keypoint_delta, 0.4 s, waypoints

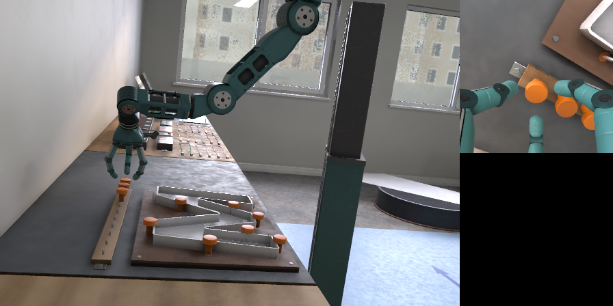R -285 352 1340, 0 100 0, 13 0 -99, 51, tips 0 -34 152, 29 17 153, -29 17 153. Base. Camera 422, 2 19 98, 99 -11 0

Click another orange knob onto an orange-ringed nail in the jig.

R501521500503500485498499517t500509501i492495500m508495500 B500500500
